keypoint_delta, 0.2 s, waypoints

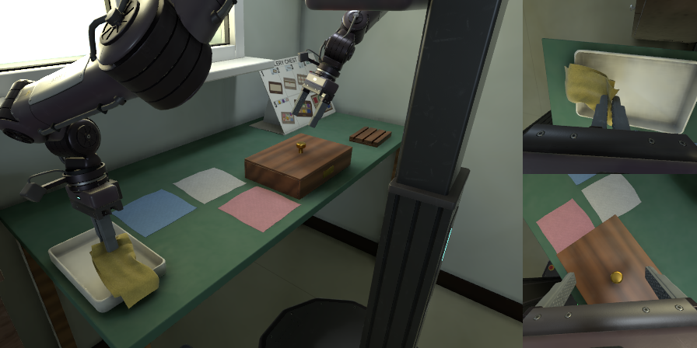R 123 298 962, -44 88 -15, -32 0 95, 110. L -289 407 518, 14 98 -11, -75 18 64, 7. Base. Camera 482, 0 45 89, 100 0 0

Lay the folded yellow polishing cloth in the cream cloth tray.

R500500500 L488509511502499497508496492 B500500500
